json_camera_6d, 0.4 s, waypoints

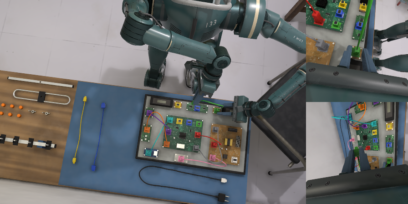R 166 -8 1172, -29 67 68, 6 -70 71, 13. L 307 35 1386, -74 3 67, 15 -97 21, 26. Base. Camera 1420, 1 -21 -98
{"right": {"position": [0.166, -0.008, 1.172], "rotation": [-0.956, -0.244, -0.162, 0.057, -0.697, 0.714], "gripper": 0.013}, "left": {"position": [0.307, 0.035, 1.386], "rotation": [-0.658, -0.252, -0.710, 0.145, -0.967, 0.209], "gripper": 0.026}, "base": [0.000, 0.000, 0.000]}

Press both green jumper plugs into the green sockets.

{"right": {"position": [0.188, 0.025, 1.218], "rotation": [-0.879, -0.441, 0.181, 0.415, -0.522, 0.745], "gripper": 0.000}, "left": {"position": [0.412, 0.031, 1.294], "rotation": [-0.658, -0.251, -0.710, 0.142, -0.967, 0.211], "gripper": 0.026}, "base": [0.000, 0.000, 0.000]}
